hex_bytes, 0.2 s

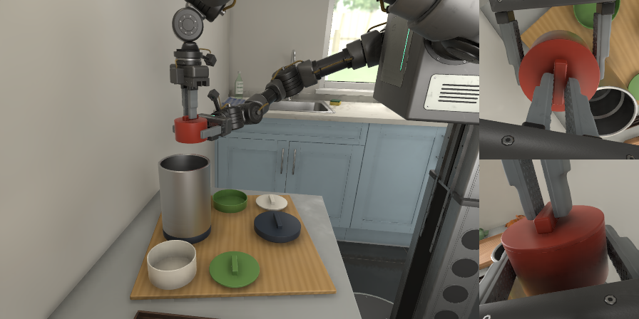R -126 197 747, -51 0 -86, -86 -1 51, 84. L -126 149 748, 0 100 0, 67 0 -75, 14. Camera 432, 1 34 94, 100 -3 0

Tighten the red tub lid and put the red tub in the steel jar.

8008008008008008005878008008008007FF75DFFF
